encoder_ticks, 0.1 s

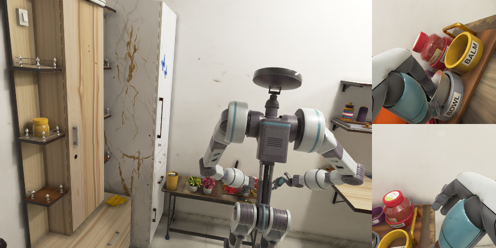R joints 47 52 -68 83 -7 -8 123, 695 -264 652, 21 64 -74, 96 -28 3, 79, tips 21 9 153, 30 107 154, 6 108 154. L joints 48 17 -76 74 -27 -54 60, 689 -16 568, 39 32 -86, -87 43 -23, 0, tips 21 -48 152, 30 -67 154, 6 -70 154. Torso joints 514. Base. Camera -1271 289 1629, 96 13 -26, 15 -98 8
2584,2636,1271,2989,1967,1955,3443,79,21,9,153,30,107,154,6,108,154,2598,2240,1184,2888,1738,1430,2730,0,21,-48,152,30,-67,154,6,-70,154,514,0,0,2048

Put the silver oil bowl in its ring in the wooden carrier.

2454,2601,1446,3051,1828,1890,3484,59,21,20,153,30,96,154,6,98,154,2596,2241,1184,2888,1735,1431,2733,1,21,-47,152,30,-67,154,6,-70,154,514,0,0,2048
